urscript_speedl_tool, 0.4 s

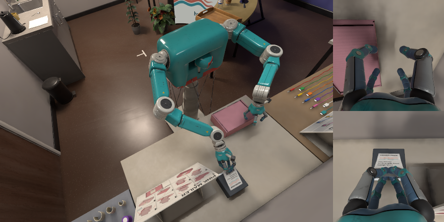R 230 896 218, 32 69 -65, -85 51 12, 1, tips 0 -7 122, 7 0 124, 0 7 122, -7 0 123. L 445 899 517, 9 98 -19, 94 -15 -30, 66, tips 0 40 123, 40 0 123, 0 -40 123, -40 0 123. Base. Camera 1035, -9 82 56, 99 11 0

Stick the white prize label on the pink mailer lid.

speedl(in_tool([0.052, -0.052, -0.043, 0.07, 0.06, 0.00]), a=5) # right
rq_move(255) # right
set_thumb([0.000, 0.000, 0.000]) # right
set_index([0.000, 0.000, 0.000]) # right
set_middle([0.000, 0.000, 0.000]) # right
set_ring([0.000, 0.000, 0.000]) # right
speedl(in_tool([-0.001, 0.000, -0.001, 0.00, 0.00, 0.00]), a=5) # left
rq_move(121) # left
set_thumb([0.000, 0.000, 0.000]) # left
set_index([0.000, 0.000, 0.000]) # left
set_middle([0.000, 0.000, 0.000]) # left
set_ring([0.000, 0.000, 0.000]) # left
set_base([0.000, 0.000, 0.000])
